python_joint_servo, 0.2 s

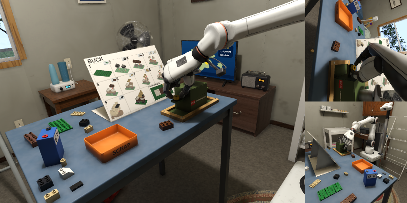R joints -9 -12 117 3 34 -69, 599 89 97, 39 -32 -86, 64 77 0, 11, tips 22 45 176, 22 90 178, 10 64 89, -14 61 80, -31 60 72. Torso joints 251. Base. Camera 57 679 398, 71 -60 -37, -67 -74 -9
arm.servo_j([-0.152, -0.207, 2.044, 0.058, 0.588, -1.196])
arm.gripper.move(0.011)
arm.move_thumb(0.022, 0.045, 0.176)
arm.move_index(0.022, 0.090, 0.178)
arm.move_middle(0.010, 0.064, 0.089)
arm.move_ring(-0.014, 0.061, 0.080)
arm.move_little(-0.031, 0.060, 0.072)
torso.move(0.251)
base.move(0.000, 0.000, 0.000)

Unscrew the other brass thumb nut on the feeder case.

arm.servo_j([-0.212, -0.206, 2.043, -0.212, 0.573, -0.826])
arm.gripper.move(0.012)
arm.move_thumb(0.022, 0.044, 0.176)
arm.move_index(0.021, 0.092, 0.178)
arm.move_ring(-0.014, 0.061, 0.079)
arm.move_little(-0.030, 0.059, 0.072)
